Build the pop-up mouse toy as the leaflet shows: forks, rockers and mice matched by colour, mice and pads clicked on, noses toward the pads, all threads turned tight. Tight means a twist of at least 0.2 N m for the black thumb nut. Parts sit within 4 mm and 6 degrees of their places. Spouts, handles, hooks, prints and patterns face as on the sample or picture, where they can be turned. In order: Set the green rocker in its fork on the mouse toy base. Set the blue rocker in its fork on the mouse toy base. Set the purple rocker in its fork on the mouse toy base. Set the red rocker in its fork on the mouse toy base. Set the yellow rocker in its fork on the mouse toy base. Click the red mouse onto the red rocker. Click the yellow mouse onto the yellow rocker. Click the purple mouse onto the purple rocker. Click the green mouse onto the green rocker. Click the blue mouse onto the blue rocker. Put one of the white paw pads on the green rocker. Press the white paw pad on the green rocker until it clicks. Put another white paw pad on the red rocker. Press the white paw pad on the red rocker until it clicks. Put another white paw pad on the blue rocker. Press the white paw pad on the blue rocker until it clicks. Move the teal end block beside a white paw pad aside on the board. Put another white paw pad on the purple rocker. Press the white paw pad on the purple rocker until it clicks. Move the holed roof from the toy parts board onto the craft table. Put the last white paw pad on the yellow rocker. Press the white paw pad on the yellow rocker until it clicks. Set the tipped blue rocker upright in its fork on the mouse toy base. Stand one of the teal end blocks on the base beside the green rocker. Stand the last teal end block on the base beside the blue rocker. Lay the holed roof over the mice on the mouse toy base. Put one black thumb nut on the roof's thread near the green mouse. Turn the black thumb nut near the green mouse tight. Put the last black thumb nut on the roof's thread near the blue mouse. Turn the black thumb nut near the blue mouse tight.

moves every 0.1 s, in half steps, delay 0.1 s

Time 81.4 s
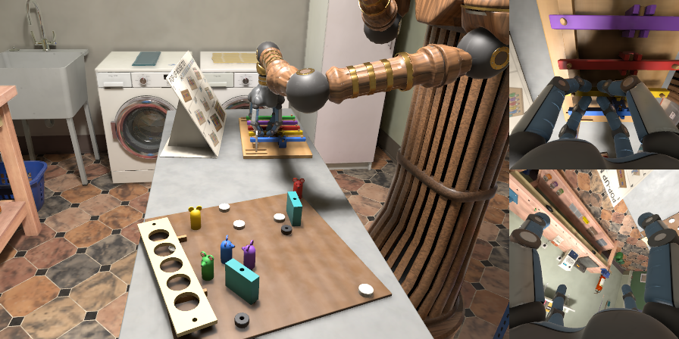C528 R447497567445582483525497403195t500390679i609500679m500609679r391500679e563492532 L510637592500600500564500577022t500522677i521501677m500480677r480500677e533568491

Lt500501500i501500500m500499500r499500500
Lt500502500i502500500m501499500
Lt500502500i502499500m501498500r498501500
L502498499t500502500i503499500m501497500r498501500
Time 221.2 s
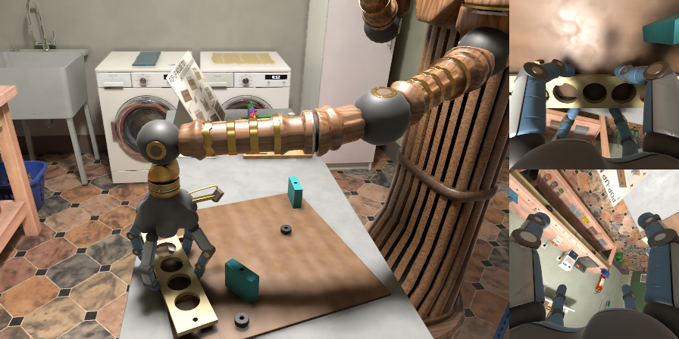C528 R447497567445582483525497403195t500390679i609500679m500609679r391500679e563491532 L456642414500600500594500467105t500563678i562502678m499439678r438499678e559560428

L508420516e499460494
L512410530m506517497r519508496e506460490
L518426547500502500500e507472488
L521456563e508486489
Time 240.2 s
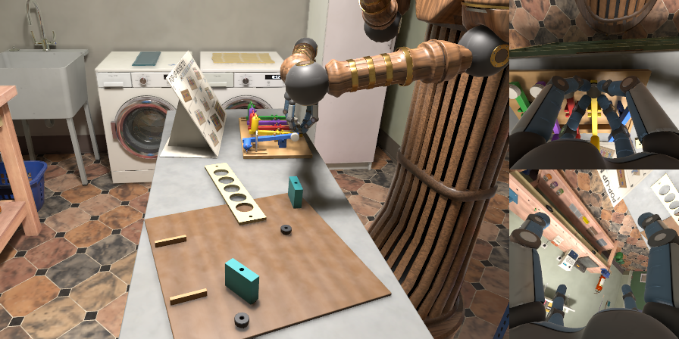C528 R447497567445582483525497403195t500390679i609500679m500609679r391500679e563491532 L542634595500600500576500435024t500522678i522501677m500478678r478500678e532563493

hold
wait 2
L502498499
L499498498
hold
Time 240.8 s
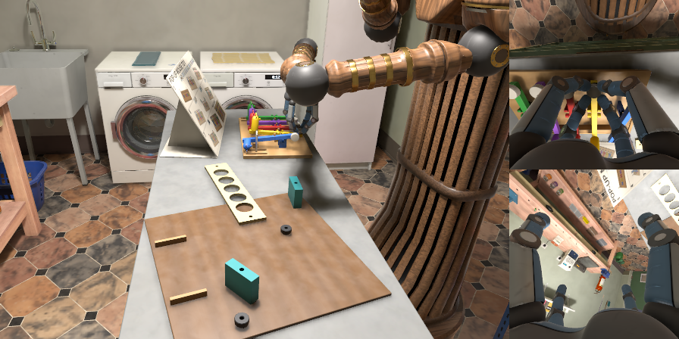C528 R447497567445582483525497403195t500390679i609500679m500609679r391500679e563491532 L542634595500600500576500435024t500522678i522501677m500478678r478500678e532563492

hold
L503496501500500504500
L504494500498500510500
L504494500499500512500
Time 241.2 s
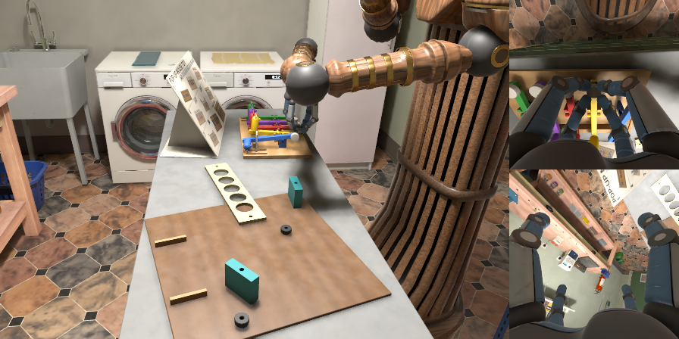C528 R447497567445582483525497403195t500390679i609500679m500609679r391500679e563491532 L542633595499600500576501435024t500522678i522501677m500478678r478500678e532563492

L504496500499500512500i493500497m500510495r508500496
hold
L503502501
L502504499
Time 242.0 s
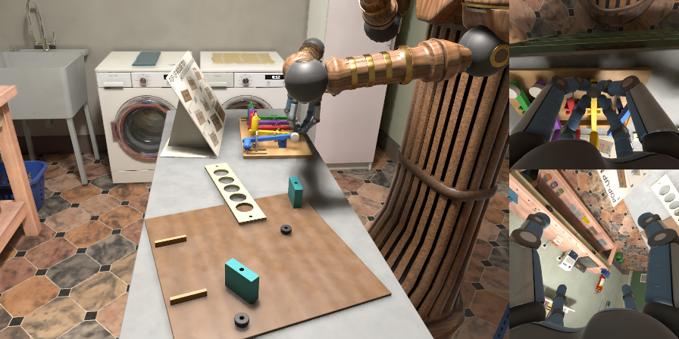C528 R447497567445582483525497403195t500390679i609500679m500609679r391500679e563491532 L543633595492600499576506435024t500522678i523501678m500478678r478500678e532561494

L503498501
hold
L504500500
hold
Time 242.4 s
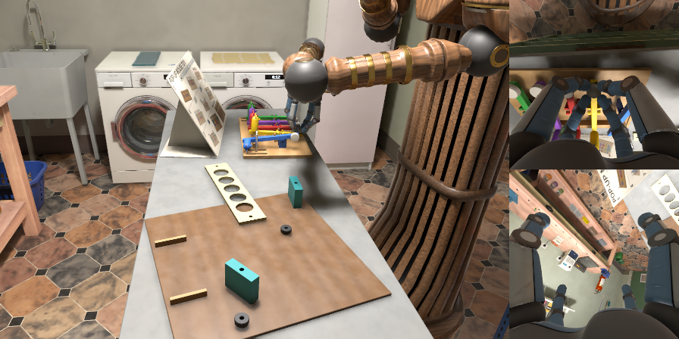C528 R447497567445582483525497403195t500390679i609500679m500609679r391500679e563491532 L543633595492600499576506435024t500522678i523501678m500478678r478500678e532561494

hold
L500498500
hold
hold
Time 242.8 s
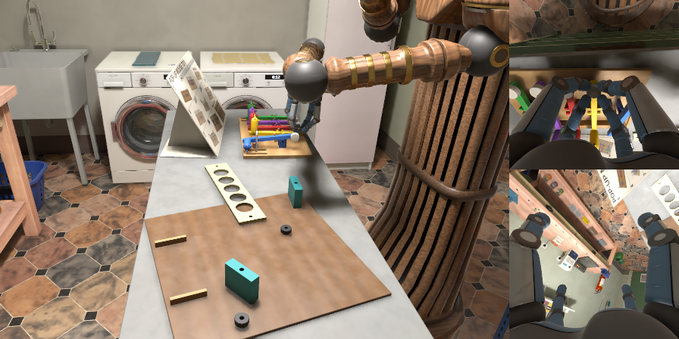C528 R447497567445582483525497403195t500390679i609500679m500609679r391500679e563491532 L543633595492600499576506435024t500522678i523501678m500478678r478500678e532562494

hold
Lt500496498i496500498m500505497r504500498
Lt500499500i499500500m500501500r501500500
Lt500501500i501500500m500499500r499500500
Lt500502500i502500500m500499500r498500500
Lt500502499i502500499m500498499r498500499
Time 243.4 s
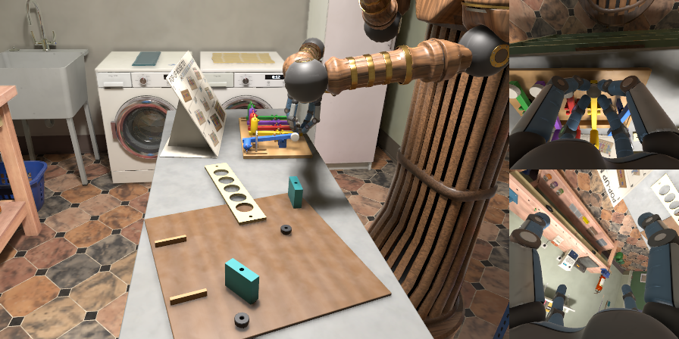C528 R447497567445582483525497403195t500390679i609500679m500609679r391500679e563491532 L543633595492600499576506435027t500523679i524500678m500476679r477500679e532561494

Lt500503500i503500500m500497500r497500500
Lm500497500r498500500
Lt500502500r497500500
L503494501t500502500i501500501m500498500r498500500
L503486501i501500501
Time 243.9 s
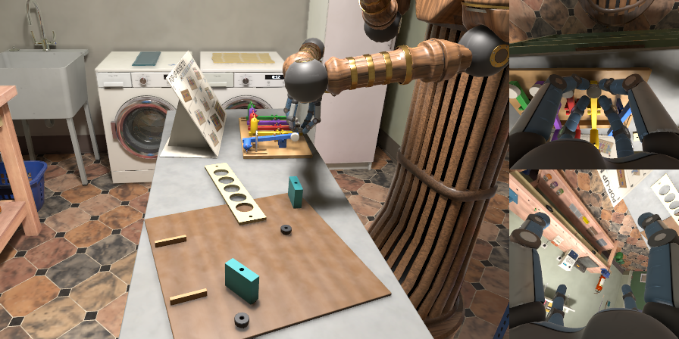C528 R447497567445582483525497403195t500390679i609500679m500609679r391500679e563491532 L543633595492600499576506435033t500526678i526500678m500473678r474500678e532561494

L502482499499500494500t500496501i497500501m500504501r503500501
L502486499502500486500t500496501
L502488499502500486500t500496500i495500500m500505500r504500500
L502492499t500495500i495500500m500506500r505500500e499494494
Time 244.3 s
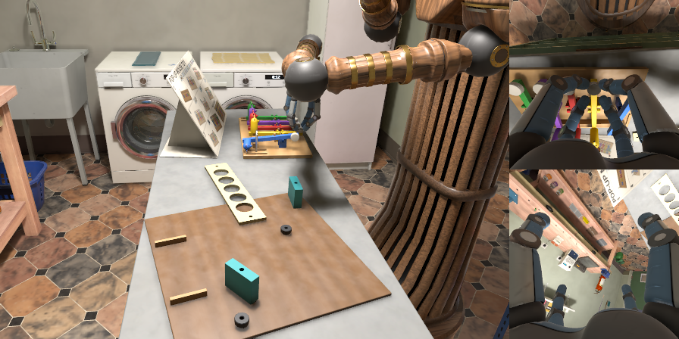C528 R447497567445582483525497403195t500390679i609500679m500609679r391500679e563491532 L543630595497600500576502435030t500524679i525500679m500475679r475500679e532561493

L502494499t500495500i495500500m500506500r505500500e499492498
L504496500t500495500i495500500m500506500r505500500
L506500499t500495500i494500500m500507499r506500500
L504504500t500495500i494500500m500507499r506500500
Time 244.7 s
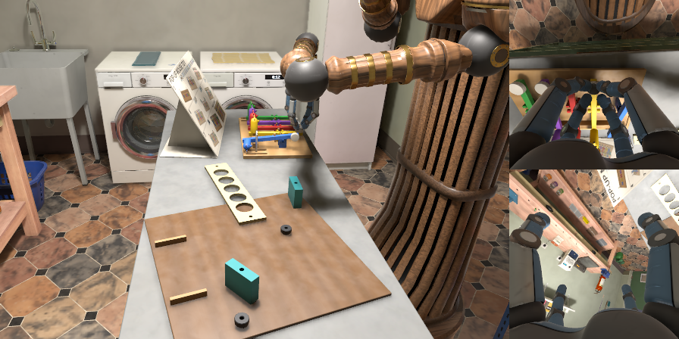C528 R447497567445582483525497403195t500390679i609500679m500609679r391500679e563491532 L543629595500600500576500435018t500519679i520500679m500481680r480500679e532561493

L504506498t500495500i494500500r506500500
L502508499t500499499i498500499m500502499r502500499
L504512500t500493496i489500494m500510495r511500494
L512514501t500487493i481500489m500518489r519500489
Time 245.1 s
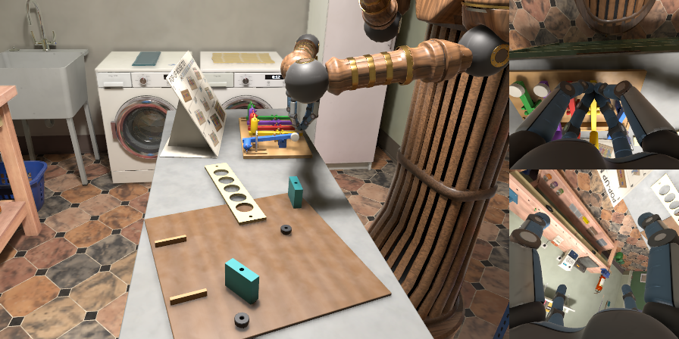C528 R447497567445582483525497403195t500390679i609500679m500609679r391500679e563491532 L543631595500600500576500435007t500514679i514500679m500487679r486500679e532562492

L514516502t500482489i474499483m500525483r525500483
L512518501t500489494i483499490m500517490r517500490
L509520500t500503501i502500501m500498501r498500501
L504518500t500501500i499500499m500500499r500500499
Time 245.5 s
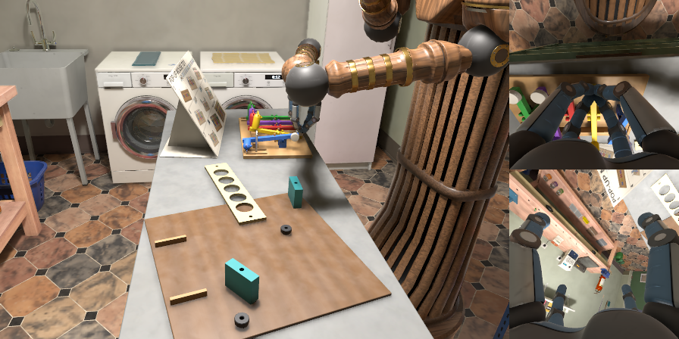C528 R447497567445582483525497403195t500390679i609500679m500609679r391500679e563491532 L545634595500600499576500435000t500510677i510500677m500491677r490500677e533564493

L502518499i499500499
L502524499i497500498r501501500
L504524498
Lm499500501r500500501
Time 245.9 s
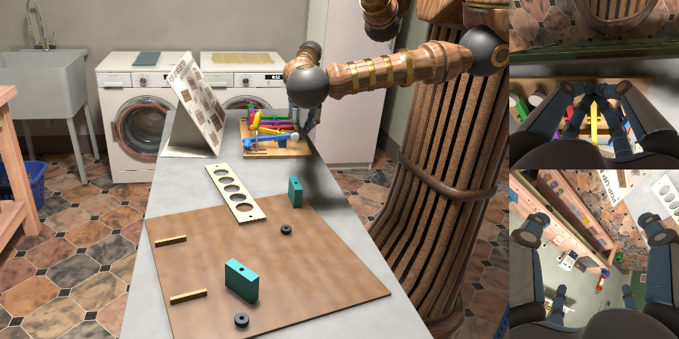C528 R447496567445582483525497403195t500390679i609500679m500609679r391500679e563491532 L545636595499600500576501435002t500513678i513501678m501491675r489501675e533565493

Lt500499499
Lm499499501
hold
Lr499501501
hold
Lm500499502r499501502
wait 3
Lt500499500
hold
Li497500498
Lt500499499
Lr498501502
Lm500498501
hold
Lm501498502
hold
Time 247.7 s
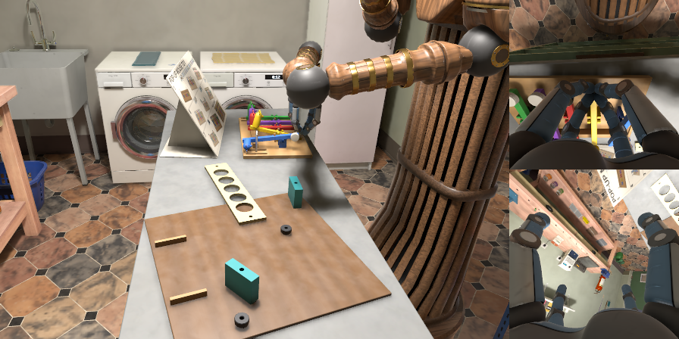C528 R447497567445582483525497403195t500390679i609500679m500609679r391500679e563491532 L545636595499600500576501435003t500514678i513502678m501491674r490502674e533565493

Lr498502502
Lm501498502
hold
Lm501497502
Lr497502502
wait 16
Li497499499
hold
hold
Lm502497502
hold
hold
hold
Lr497503503
hold
hold
L506506499e499498494
L504490500
L496478500r497503502
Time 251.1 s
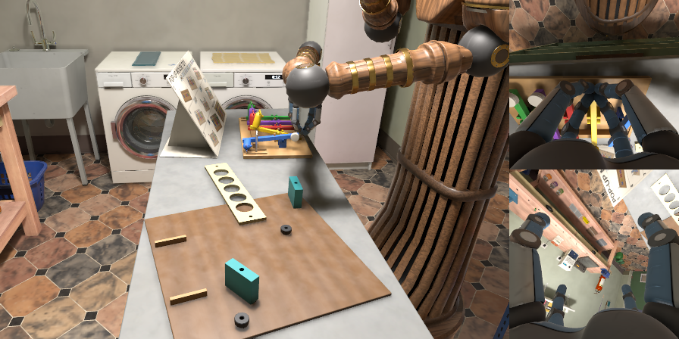C528 R447497567445582483525497403195t500390679i609500679m500609679r391500679e563491532 L546636595499600500576501435005t500514678i513502678m502489675r488502675e533565493

L488468499t500499499
L493468499
L499470498
L501468497503500501500t500503500i502499499m502495501r495502501
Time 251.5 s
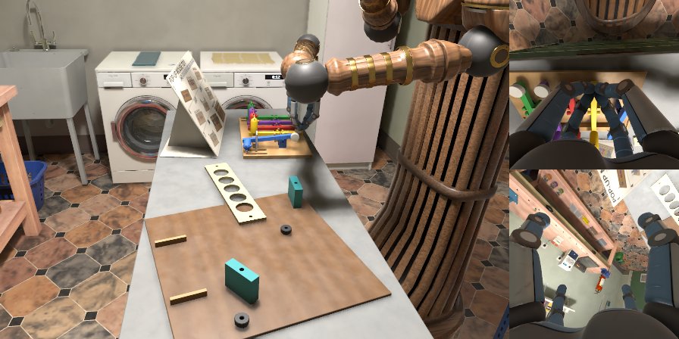C528 R447496567445582483525497403195t500390679i609500679m500609679r391500679e563491532 L544630595500600500576500435007t500515678i513502678m502487676r487503676e532562493

L501464497506500499500t500511501i511499500m502487502r487502502
L501466493513502499500t500515501i516499501m501481502r482501502e504494461
L500472487517502499500t500513501i515499502
L498474477524502500500m499491501r491498501
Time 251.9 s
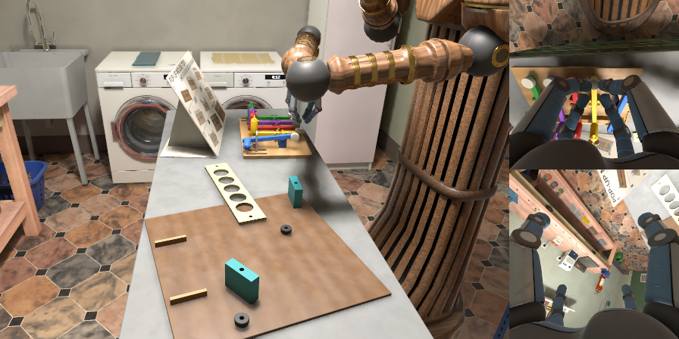C528 R447496567445582483525497403195t500390679i609500679m500609679r391500679e563491532 L543622594500600507575504434033t500526678i523501678m504474678r474505678e532559488

L496474469530502499500t500502501m498497501r497498501
L493474457536502496500m498500500r500498500
L489478448539502497500t500499500m498501500r501498500
L487486444539502497500e574568370
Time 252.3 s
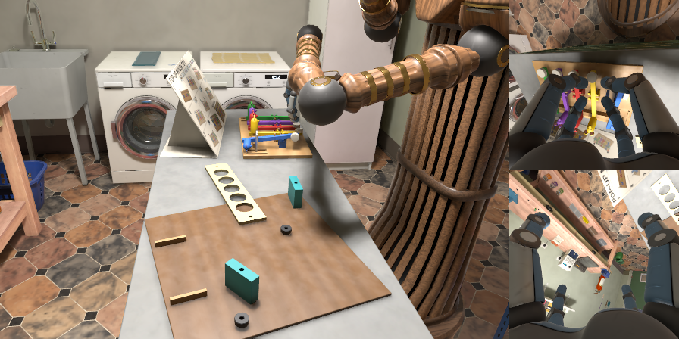C528 R447497567445582483525497403195t500390679i609500679m500609679r391500679e563491532 L542616587502595531575519436042t500531679i529500679m502469679r469503679e538566467

L489494443537504498500r501499500
L489502443537504498500m499501500r501499500
L488510446539502497500
L489516452539502497500
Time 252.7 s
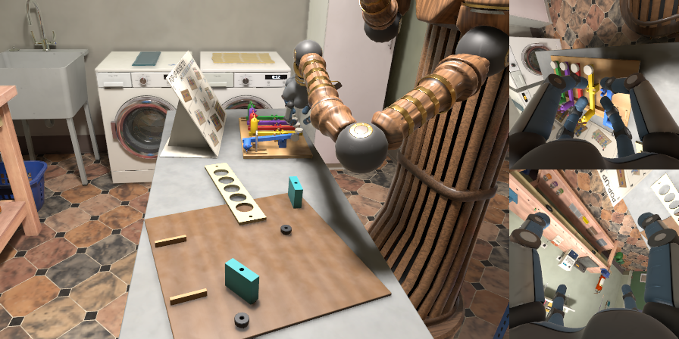C528 R447496567445582483525497403195t500390679i609500679m500609679r391500679e563491532 L539615575504582557574536443040t500530679i529500679m501470679r470501679e557583441

L490522456537502498500m499501500r501499500
L493528461537502498500
L494532468537504498500e612588485
L495534476537504498500e603582502
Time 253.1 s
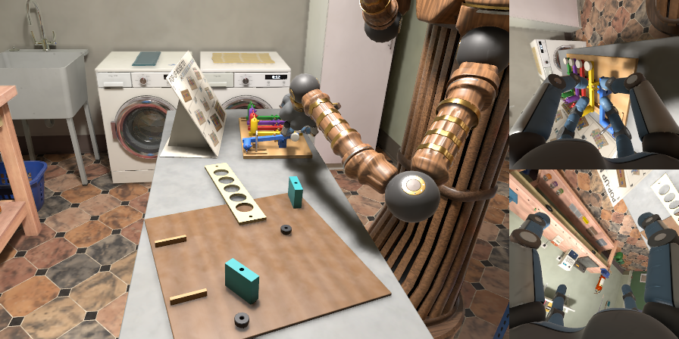C528 R447496567445582483525497403195t500390679i609500679m500609679r391500679e563491532 L537619566506565576573549453040t500530679i529500679m500470679r470500679e584605429

L496536482537502498500e597580518
L499536489534502497500
L500534496530502499500
L500526500526502499500
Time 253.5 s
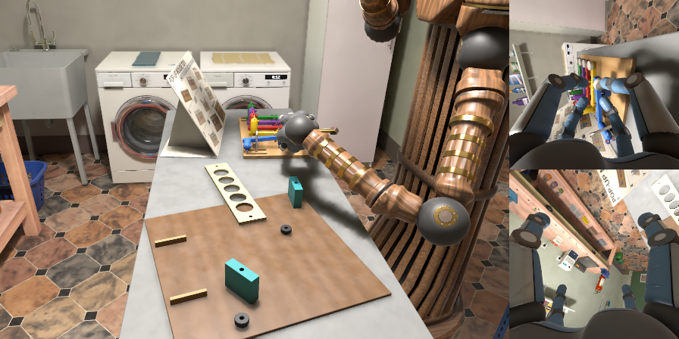C528 R447496567445582483525497403195t500390679i609500679m500609679r391500679e563491532 L536625562508540591573559467039t500530679i529500679m500471679r471500679e606623432

L501520502519502498500
L500514504511502499500
L502508504506502499500
hold
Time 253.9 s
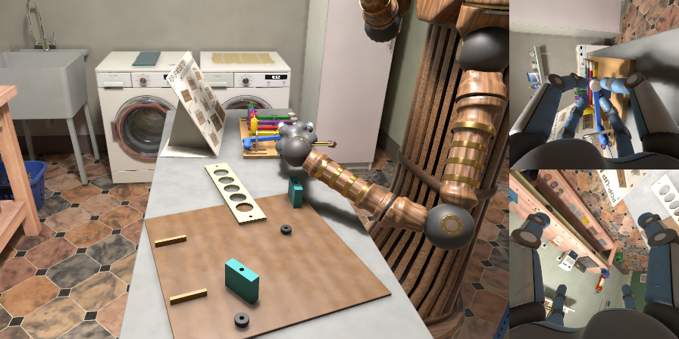C528 R447497567445582483525497403195t500390679i609500679m500609679r391500679e563491532 L535630562510524596573564476039t500530679i529500679m500471679r471500679e615632439

hold
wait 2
L502500504
hold
L502500504
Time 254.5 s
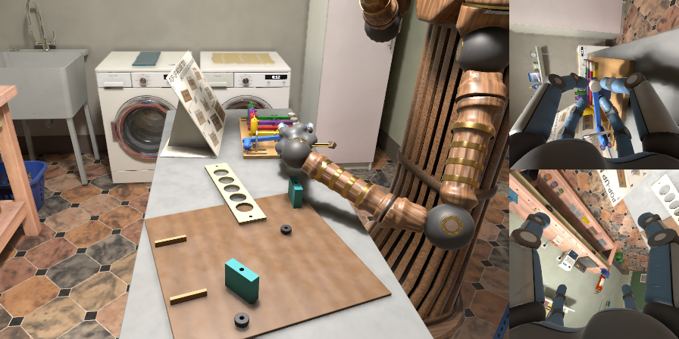C528 R447497567445582483525497403195t500390679i609500679m500609679r391500679e563491532 L536630562510524597574564477039t500530679i529500679m500471679r471500679e615632440

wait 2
L501504506501500502500
L501506513
L501508517501500502500
L501508522501498502500
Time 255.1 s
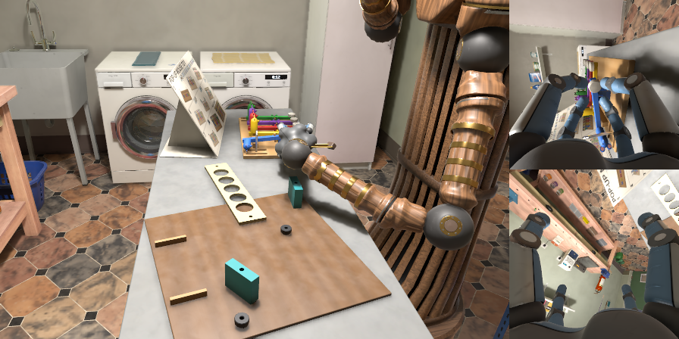C528 R447497567445582483525497403195t500390679i609500679m500609679r391500679e563491532 L536631563510523597573564477039t500530679i529500679m500471679r471500679e615633441

L503508525
L505504524
L502504519500500500500
L502502514
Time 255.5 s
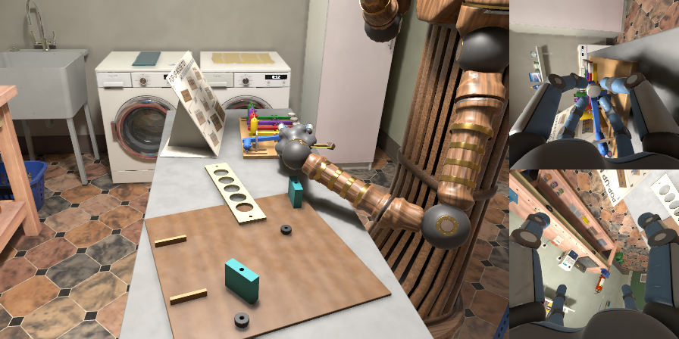C528 R447497567445582483525497403195t500390679i609500679m500609679r391500679e563491532 L536633568509523597573565478039t500530679i529500679m500471679r471500679e615635443

L501500511
L502500508
hold
hold
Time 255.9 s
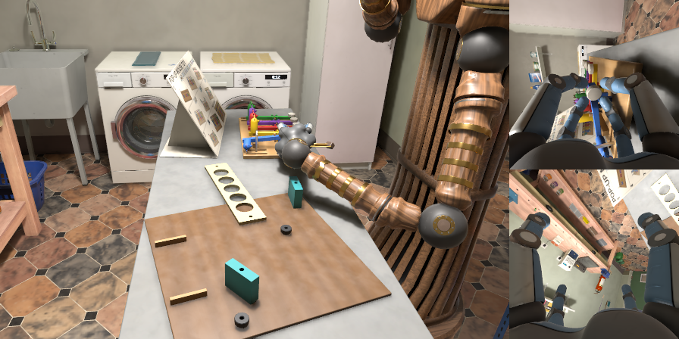C528 R447497567445582483525497403195t500390679i609500679m500609679r391500679e563491532 L536633570509523597573565478039t500530679i529500679m500471679r471500679e614635445

Lt500497500i497500500m500502500r503500500
Lt500495500i494500500m500505500r505500500
Lt500495500
Lt500495500i494500500m500505500r505500500
Lt500499500i498500499m500501500r501500500
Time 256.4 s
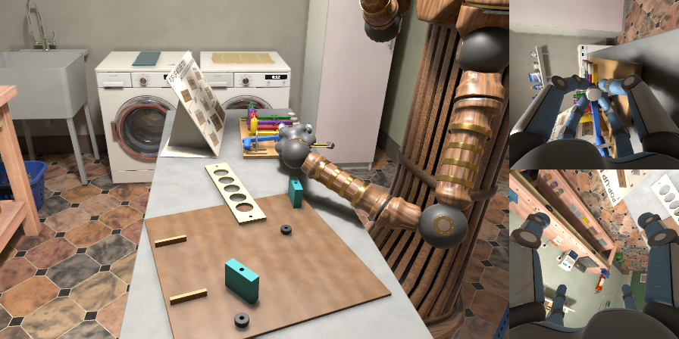C528 R447497567445582483525497403195t500390679i609500679m500609679r391500679e563491532 L536633570509523597573565478031t500525679i525500679m500475679r475500679e614635445

Lt500495497i491500495m500507496r508500496
Lt500490494i484500491m500515492r515500492
Lt500488493i481500489m500518490r518500490
Li481500490m500518490r518500490
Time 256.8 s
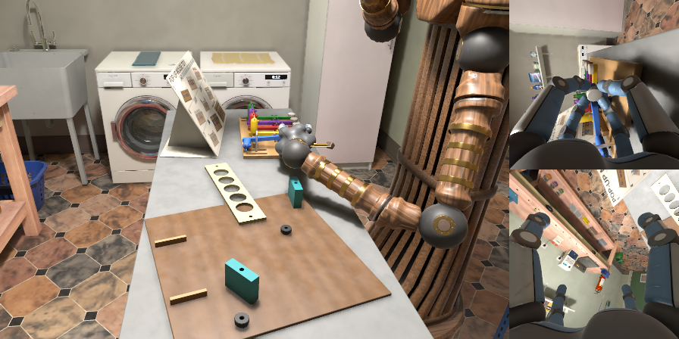C528 R447497567445582483525497403195t500390679i609500679m500609679r391500679e563491532 L536633570509523597573565478026t500522677i523500678m500477678r477500678e614635445

hold
hold
hold
L502496504498500501500
